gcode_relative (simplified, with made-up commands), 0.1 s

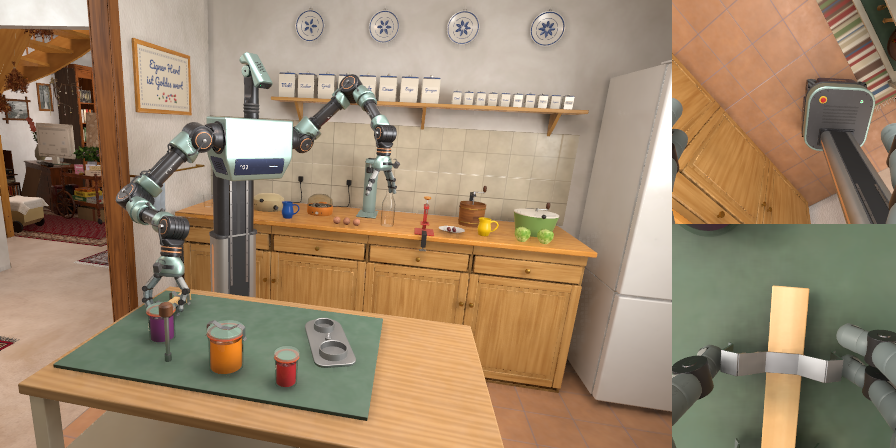R 423 -501 49, 19 -22 -96, -69 -72 3, 75, tips 0 -49 146, 12 42 146, -12 44 147. L 461 374 345, 0 0 -100, 0 -100 0, 126, tips 0 75 145, 12 -74 147, -12 -74 147. Base. Camera 1608 -878 604, -73 64 -24, 65 76 5

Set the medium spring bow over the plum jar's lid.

T1 G91 G1 X0.0 Y0.0 Z0.0 A0.0 B0.0 C0.0 S54.4
T1 M100 (middle) 0.0 -1.2 0.2
